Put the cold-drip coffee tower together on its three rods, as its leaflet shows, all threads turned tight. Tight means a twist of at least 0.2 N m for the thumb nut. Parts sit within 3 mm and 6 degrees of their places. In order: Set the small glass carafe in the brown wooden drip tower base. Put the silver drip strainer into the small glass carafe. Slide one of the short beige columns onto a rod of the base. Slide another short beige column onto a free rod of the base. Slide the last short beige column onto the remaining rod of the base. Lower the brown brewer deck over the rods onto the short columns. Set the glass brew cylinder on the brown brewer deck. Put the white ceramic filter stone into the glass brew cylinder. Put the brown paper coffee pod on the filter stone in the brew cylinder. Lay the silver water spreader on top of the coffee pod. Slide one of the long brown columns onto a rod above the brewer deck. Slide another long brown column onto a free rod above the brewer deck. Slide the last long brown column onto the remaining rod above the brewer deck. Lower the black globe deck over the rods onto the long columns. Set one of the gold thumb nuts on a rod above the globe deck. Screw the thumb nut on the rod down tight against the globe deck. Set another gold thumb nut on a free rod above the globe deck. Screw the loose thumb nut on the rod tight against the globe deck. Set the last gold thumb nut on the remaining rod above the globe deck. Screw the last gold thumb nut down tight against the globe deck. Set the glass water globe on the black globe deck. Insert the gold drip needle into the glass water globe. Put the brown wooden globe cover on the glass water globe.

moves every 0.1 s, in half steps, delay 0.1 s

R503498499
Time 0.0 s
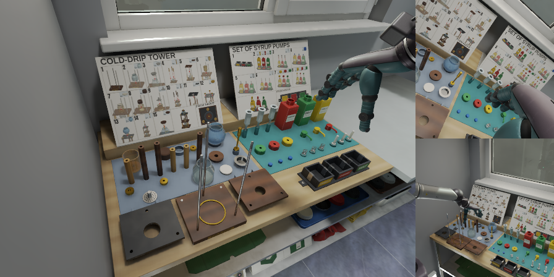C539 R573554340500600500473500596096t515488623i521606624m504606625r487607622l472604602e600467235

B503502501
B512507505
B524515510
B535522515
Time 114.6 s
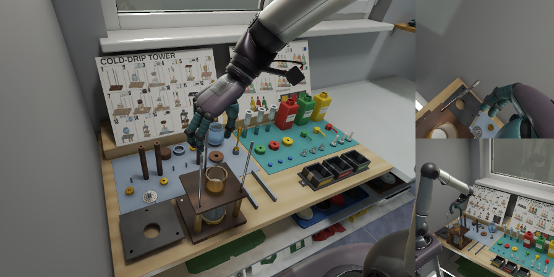C539 R510576340497600503417500444063t515508625i524585625m506586626r491540565l479539560e555472291

R432530598505534503500e472532567
R432546598505538503500
R434558595505538503500
R436564591507538503500
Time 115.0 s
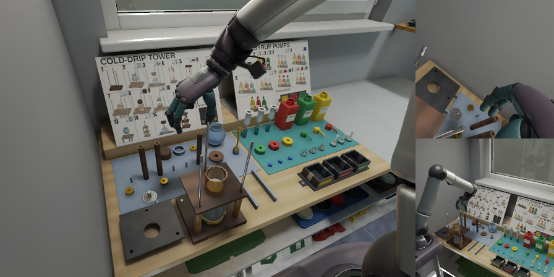C539 R497580359497600506407499463063t515508625i524585625m506586626r491540565l479539560e551478301

R437570589507538503500
R438574588507540503500
R441578585507540503500
R444584579507538503500
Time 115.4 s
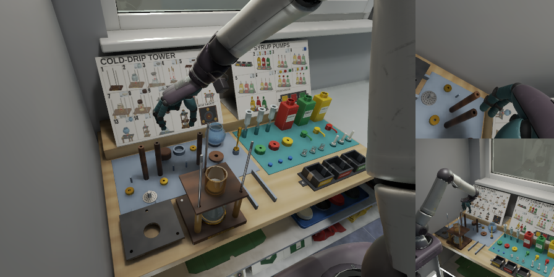C539 R485592376498600509401499485063t515508625i524585625m506586626r491540565l479539560e546486314

R449592573507536503500
R453600569507532503500e459574558
R461604557505524503500
R469604545
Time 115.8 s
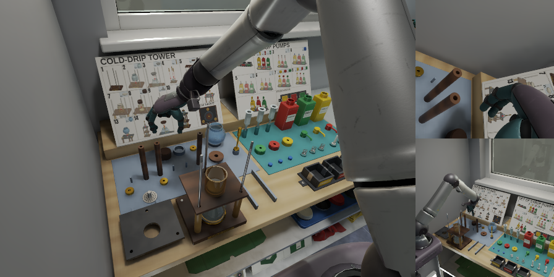C539 R477606388498599512400498504063t515508625i524585625m506586626r491540565l479539560e539498325

R481596531
R489582519
R496562509
R499542502
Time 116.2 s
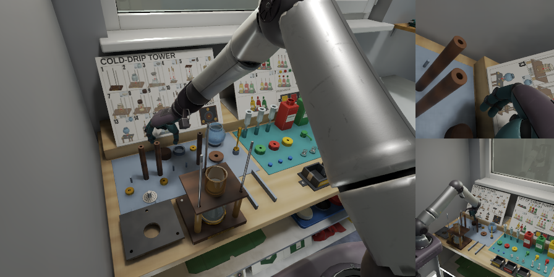C539 R472625395499599514400497510063t515508625i524585625m506586626r491540565l479539560e535512333

R500522500
hold
R503502499
hold
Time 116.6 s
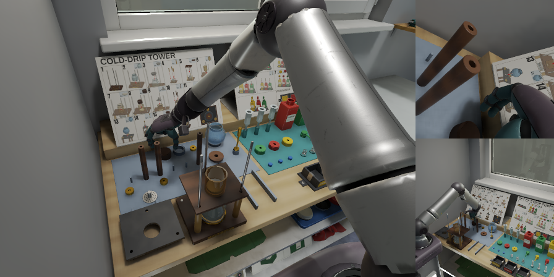C539 R472629395498599514400497510063t515508625i524585625m506586626r491540565l479539560e535516336

hold
R503516499t500504500i500495500m500495500
R503534499
R503542499t500504500i500495500m500495500
R503536499t500504500i500495500m500495500
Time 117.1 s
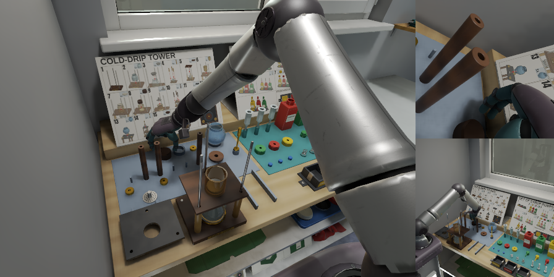C539 R472633395498599514400497509055t515511625i524581625m506581626r491540565l479539560e535518337

R503520499t500504500i500495500m500494500
Ri500495500m500495500
Rt500504500i500495500m500494500
Rt500504500i500495500m500494500
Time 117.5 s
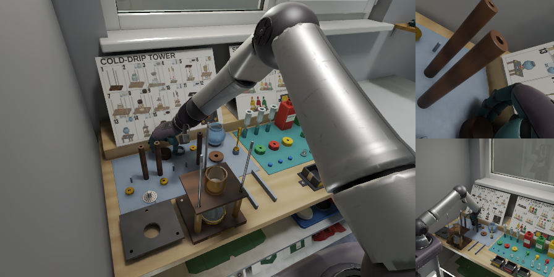C539 R472637395498599514400497509045t515515625i524575625m506575626r491540565l479539560e536522339

Rt500505500i500495500m500494500
Rt500500499i500498500m500499500
Rt500505499m500498499l500500499
Rt500510498i499497499m500496498r499500498l500500497
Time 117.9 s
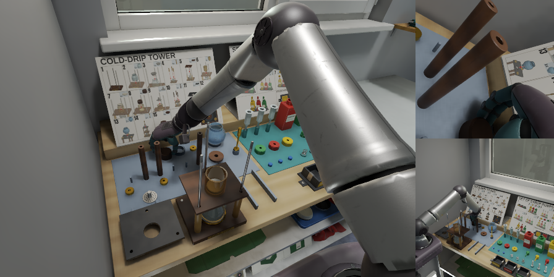C539 R472637395498599514400497509041t515516624i524572626m506571626r491540565l479539560e536522339

Rr500500497
R503496499t501510499i499496499m500495499r500500497l501500497
R503478499r500500497l501501497
R504454497500498500500r500500497
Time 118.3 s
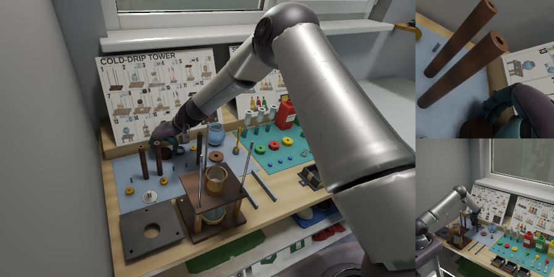C539 R472637395498599514400497509039t515517624i524572625m506571625r490540563l479539557e536522339

R505424494500494500500t500509499r500500497l500500498e495446473
R510404485500488500500r500500497l500500498e500432464
R518390473500484500500e509422458
R527386462500482500500r500501498l500501498e521418452
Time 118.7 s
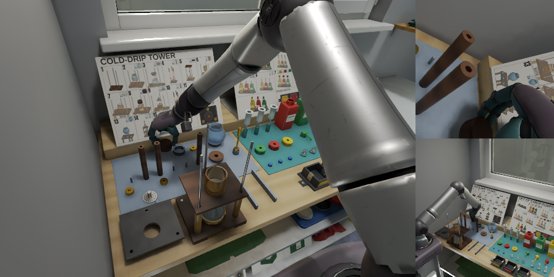C539 R473623394498599514400497505039t515517624i524572625m506571626r491540559l479540553e536514335

R536386453500480500500e528416447
R540390446500480500500
R542394440500480500500m500495498r499501499l500501499
R543396439498480499500
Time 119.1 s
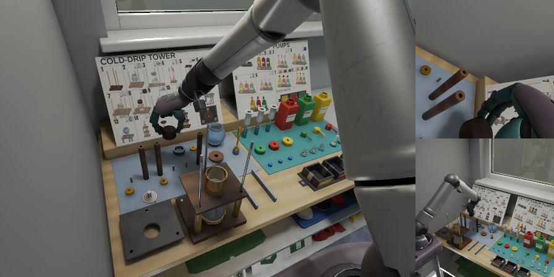C539 R479604386496599514400497493039t515517624i523572625m506571626r491541557l479541552e540498325

R547398436498480499500
R547400434498480499500r500502499
R551402431500480500500
R551404431500480500500
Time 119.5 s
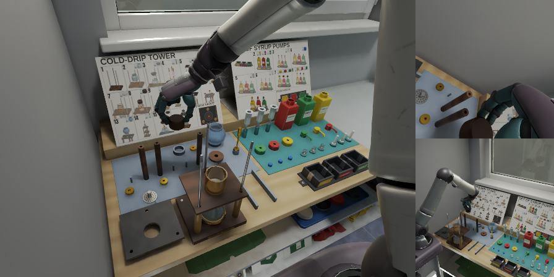C539 R487586374494599514402497481039t515517624i523572625m506570625r490542556l478542551e547485313

R552406430498480499500
R551408427498480499500
R553412423497478501500
R556416421499478502500
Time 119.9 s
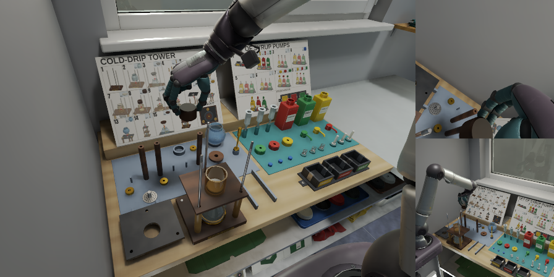C539 R495569362493599513405497469039t515517624i523572625m506570625r490543556l478542551e553476298

R561426416498480499500
R562442412498480499500
R562484412498480499500
R559528420498480499500
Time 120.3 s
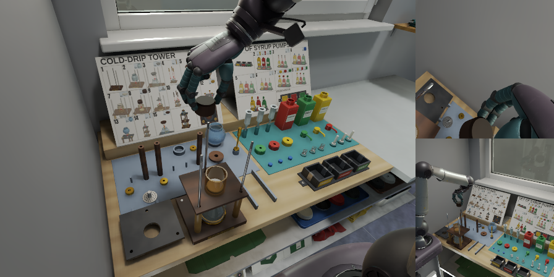C539 R506557347491599512409497458039t515517624i523572625m506570625r490543556l478542551e556469281

R545574440498480499500
R530602461500480500500
R516614481500482500500
R509610491500486500500
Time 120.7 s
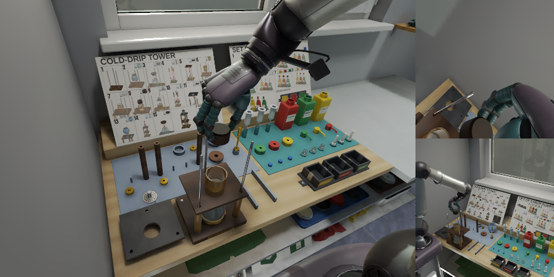C539 R513570337490599511415497447039t515517624i523572625m506570625r490543556l478542551e557469278

R504594495
R502578496e494520559
R501556498500500500500
R501540498
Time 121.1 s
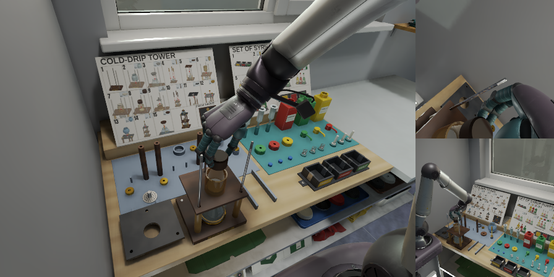C539 R513585336489599510418497443039t515517624i523572625m506570625r490543556l478542551e557472291

R501520498
hold
hold
Rt499509499
hold
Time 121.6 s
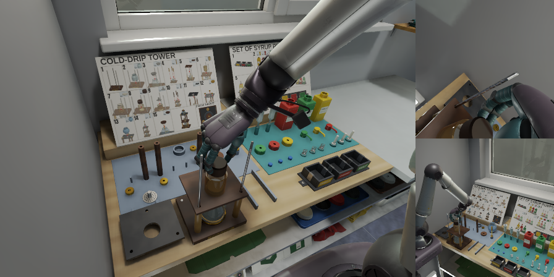C539 R513591336489599510418497443039t515517624i523572625m506570625r490543556l478542551e557474295

R503500499
hold
R501502498
R501508498
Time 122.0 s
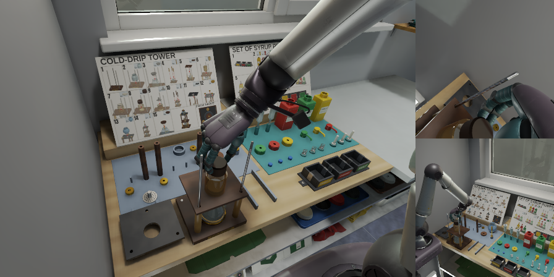C539 R513591336489599510418497443039t514517624i523572625m506571625r490543556l478542551e557474295

R501514498
R501516498
R501516498
R501516498
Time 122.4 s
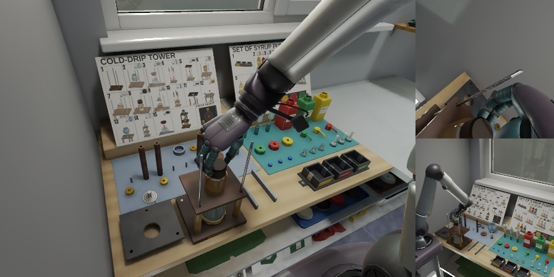C539 R513593336489599510418497443039t514517624i523572625m506571625r490543556l478542551e557475296

R503516499
R503514499
R502510496
hold
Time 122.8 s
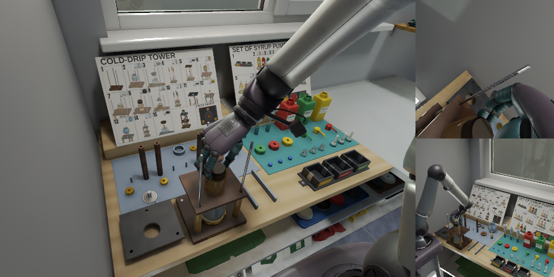C539 R513596336489599510418497443039t514517624i523572625m506571625r490543556l478542551e557476299

hold
hold
Rt501507499m500497499
Rt500502500i500499500m500499500
Rt500499500i500501500m500501500
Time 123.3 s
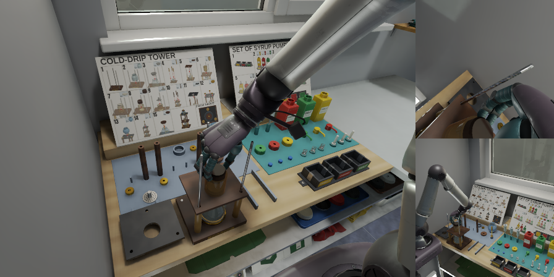C539 R513597336489599510418497443039t514517624i523572625m506571625r490543556l478542551e557476299

R503500499t500497500i500503500m500503500
Rt500495500i500505500m500505500
Rt500495500i500507500m500509500r500498504l500498504
Rt500499500m500507500r500499504l500499503
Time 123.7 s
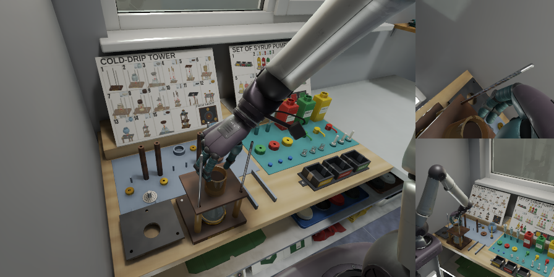C539 R513597336489599510418497443047t514513624i524576625m506575625r490543556l478542551e557476300

R501498498r500498507l501498506
R501496498
R501488498r500500503l501499504
R501478498r500500502l500500502
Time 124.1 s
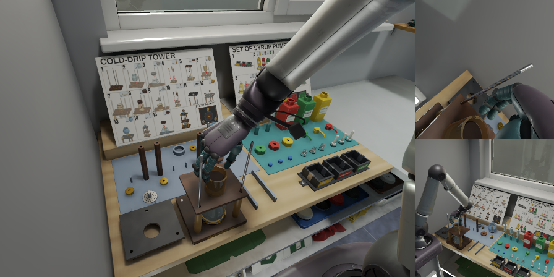C539 R513596336489599510418497443053t514513624i524580625m506581625r490540563l479539557e557476299

R501472498r500500502
R501474498498500499500l500500501
R503482499r500500501
hold
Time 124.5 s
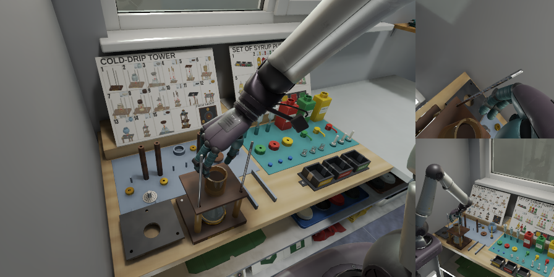C539 R513592336490599509418497443052t514513624i524580625m506581625r490540565l479539559e557475296

hold
hold
R501478498t501506500i500494500m500494500
R501454498t501512500i500488500m500488500
R501422498t500502500i500499500m500499500
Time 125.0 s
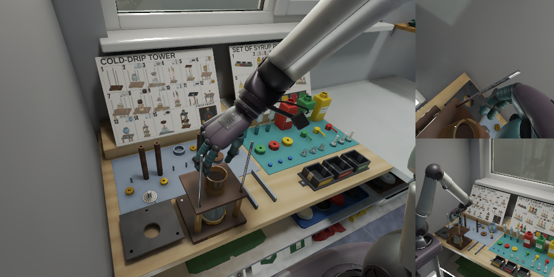C539 R513592336490599509418497443052t514513624i524580625m506581625r490540566l479539559e557474295

R502402496t500506499i500498500m500498499r500500499l500500499
R501386498t500503500i500496500m500495500r500500501l501500500
R497382501i500495500m500495500r500500501
R470398508500494500500t500503500i500496500m500496500l500500501
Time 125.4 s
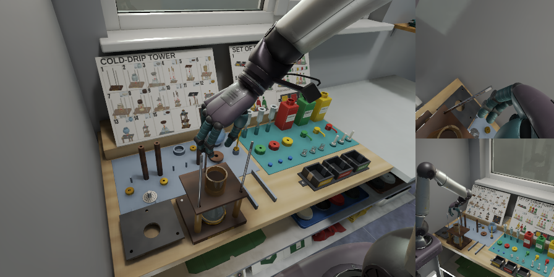C539 R513575336490599509418497443035t515522624i524572625m506573625r490540565l479539559e557470283

R438424517500488500500t500504499r500500499l500501500
R407464526500478500500t500502500r499500500l500501500
R393498533500470500500t500503500i500498500m500498500r500500499l500500499
R385522535499466502500t500498500i500499500m501500500r500500501l500499500
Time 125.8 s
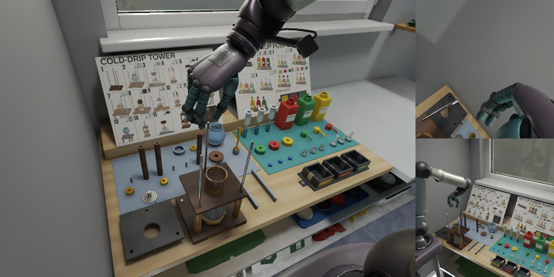C539 R504560339489599509422497438028t515526624i524568625m506569625r490540566l479540559e556469281

R385532535501464503500t500499500i500501500
R386540534501462503500i500501500
R389548531502464501500
R400562527502470501500
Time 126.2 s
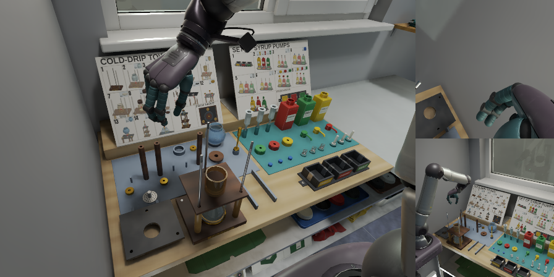C539 R483565345487599506437497422028t515525624i524568625m507569625r490540566l479539560e549477300

R415578523502480501500e435566575
R448598515e449560560
R477614507502496501500e465554550
R497622501e477550547
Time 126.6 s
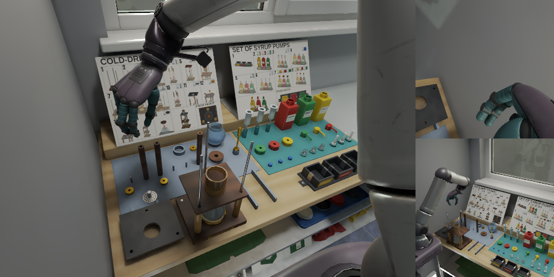C539 R468576350487599504449497414028t515525624i524568625m507569625r490540566l479539560e537488314

R503624499e479554548
R503624499e479558548
R504624497e479564548
R504620497e481566544
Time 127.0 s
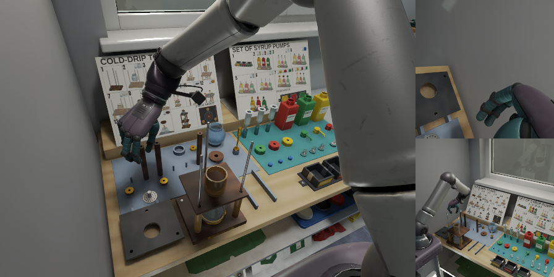C539 R467601350487599505450497414028t515525624i524568625m507569625r490540566l479539560e533498323

R504612497e482566542
R503594499e485560535
R503576499e486552529
R503556499
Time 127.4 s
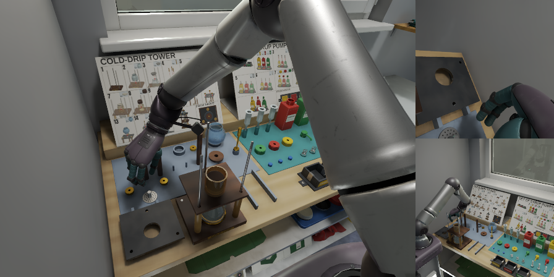C539 R467622350487599505450497414028t515525624i524568625m507569625r490540566l479539560e530509330

R503538499
R503520499
hold
hold
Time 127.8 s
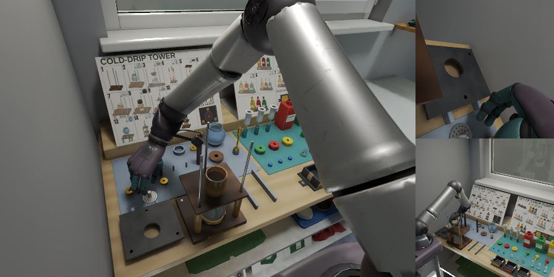C539 R467630350487599505450497414028t515525624i524568625m507569625r490540566l479539560e529515333

hold
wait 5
R503516499t500504500i500495500m500495500
R501532498
R501542498t500504500i500495500m499495500
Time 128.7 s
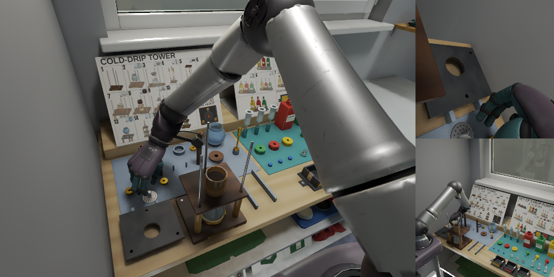C539 R467632350486599505450497414024t515527624i524566625m507566625r490540566l479539560e529515333

R501534498t500504500i500495500m500495500
R503520499i500495500m500495500
Rt500503500i500495500m500495500
Rt500503500i500495500m500495500
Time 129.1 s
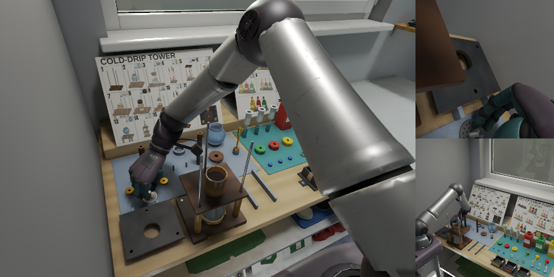C539 R467637350486599505450497414014t515531624i524560626m507561625r490540566l479539560e528520335

Rt499504500i500494500m500495500
Rt499504500i500494500m500495500
Rt500499500i500497500m500494500
Rt501503499i499498499m500498499r500500499
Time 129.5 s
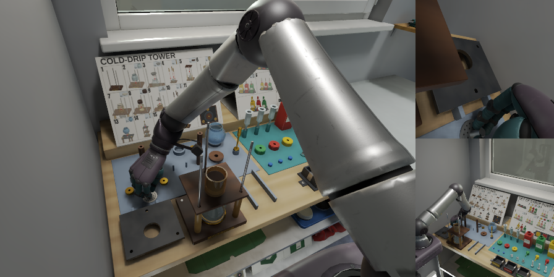C539 R467637350486599505450497414006t515534625i524554626m507555626r490540566l479539560e528520335

Rt501509497i499497498m499498497r500500497l500501498
Rt501512496i499496498m499498497l501500497
R501496498r500500497l501501497
R501478498t501509498i499495498m500496499r500500497l501501497
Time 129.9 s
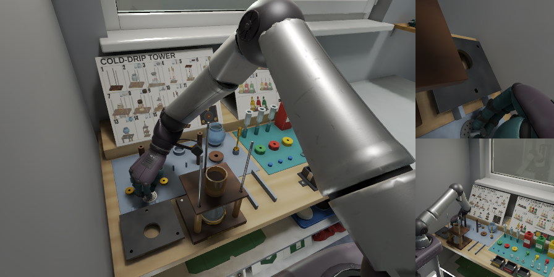C539 R467637350486599505450497414003t515536623i524554625m506554625r490540564l479539557e528520335

R501454498i498494498m500495498r500500497
R503422499r500500497l500500498
R503398499r500500497l500500498e511434468
R503382499e512428461
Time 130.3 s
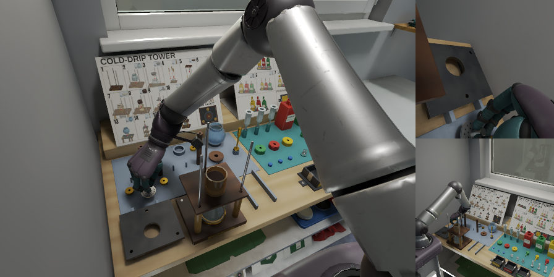C539 R467631350486599505450497414003t515536624i524553626m506554625r490540561l479540555e529515334

R503374499t501509497r500501497l500501498e515428456
R501372498t501510497l500501498e517432455
R505372498e520436454
R519376494r499501499l500501499e527436453
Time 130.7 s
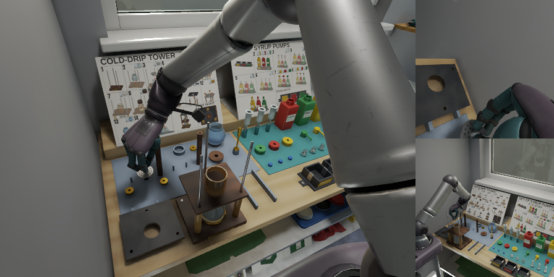C539 R467607350486599505450498414003t515536624i524553626m506554625r490541557l478541552e532502326

R539384488498502499500e538434449
R565396480498508499500e551428440
R584408474500514500500r500502499e560428431
R596418471500518500500e563430421
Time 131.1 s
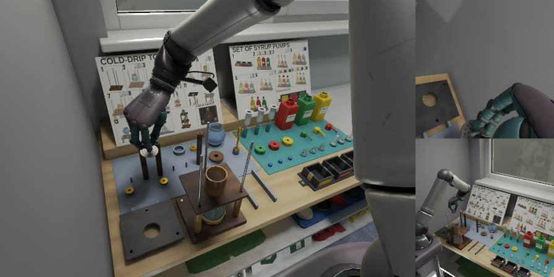C539 R474587348487599505447497415003t515536624i524553626m506554625r490542556l478542551e539490316

R602424469500520500500e559436415
R604430468500520500500
R607434467500520500500
R610440466500520500500
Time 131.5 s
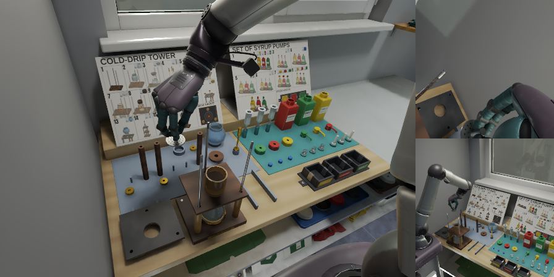C539 R492573343487599507437498422003t515536624i524553626m506554625r490543556l478542551e550477301

R610454466498520499500
R594494470498514499500
R574540476
R543578485500502500500
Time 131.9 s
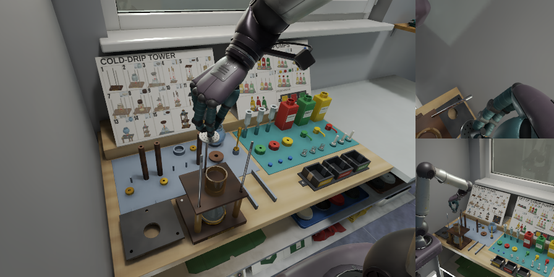C539 R510568337488599508429497429003t515536624i524553626m506554625r490543556l478542551e556471285

R521596494
R505594498
R503580499
R501558498
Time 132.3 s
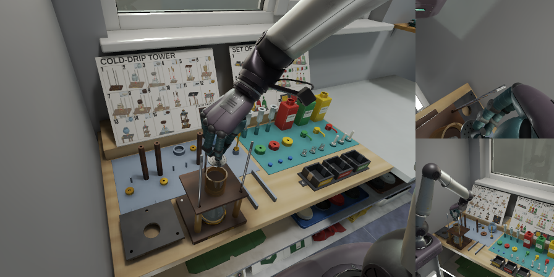C539 R513584336488599508429497430003t515536624i524553626m506554625r490543556l478542551e557473292

R502540496
R502520496
hold
R501500498
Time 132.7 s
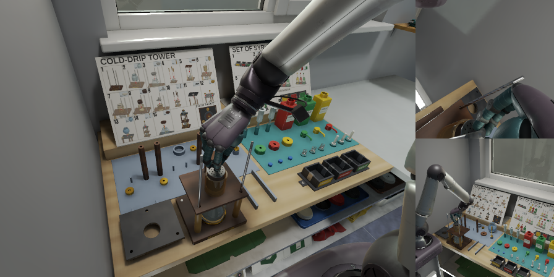C539 R513591336488599508429497430003t515536624i524553626m506554625r490543556l478542551e557475298

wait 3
R502506501496500498500
R504512502495500497500
R504516502
R503514499
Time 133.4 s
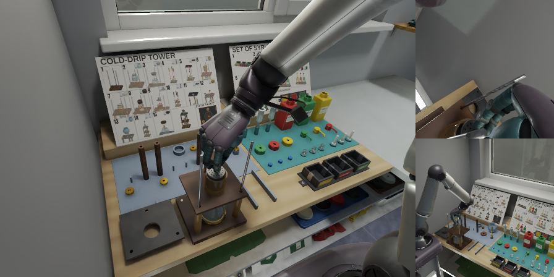C539 R513592336489599507429497430003t515536624i524553626m506554625r490543556l478542551e557476300

R503514499
R501516498
R501514498
R501512498
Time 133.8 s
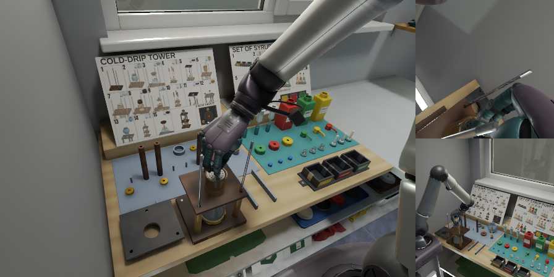C539 R514595336489599506429496430003t515536624i524553626m506554625r490543556l478542551e557478302

hold
hold
hold
hold
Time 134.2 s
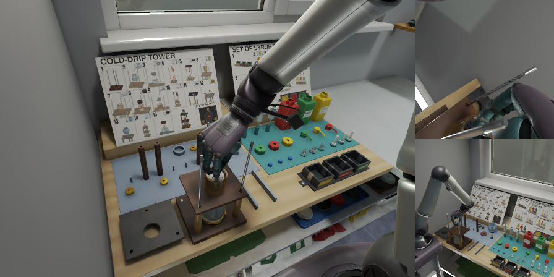C539 R514597336489599506429497430004t515536624i524554626m506555625r490543556l478542551e557478303

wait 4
R501502498t500505499i499497499m500498500
Rt500499500i500499500m500499500
Rt500498500i500502500m500502500
Rt500496500i500504500m500504500
R503500499t500495500i501510500m500508500r500499502l500499501
Rt500495500i500509500m500507500r500498505l501497503
Rt500499500i500505500m500504500r500499504l500499504
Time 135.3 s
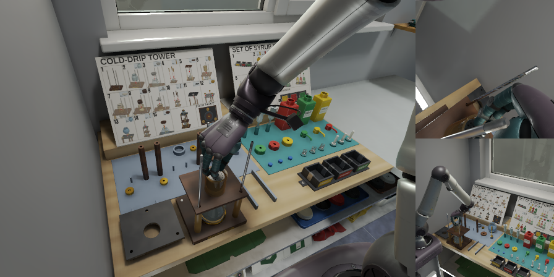C539 R513597336489599506429497430012t515532624i524558626m506559625r490543556l478542551e557479304

Rr500497504l500499503
Rr500498504l500501504
hold
Rr500500502
